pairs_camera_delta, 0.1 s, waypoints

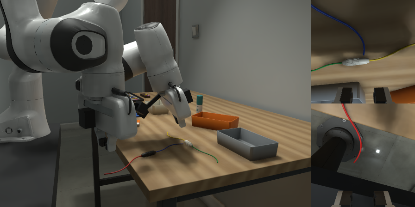R -108 86 569, 1 98 20, 61 15 -78, 23. L 70 51 753, 33 91 25, -18 -20 96, 23. Camera 1048, 0 -98 -19

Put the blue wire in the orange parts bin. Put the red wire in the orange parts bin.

R: position x=-3 y=+2 z=+0 rotation rx=+0.0 ry=-0.2 rz=+0.3 | L: position x=+1 y=+2 z=-2 rotation rx=-0.4 ry=+1.1 rz=-0.4
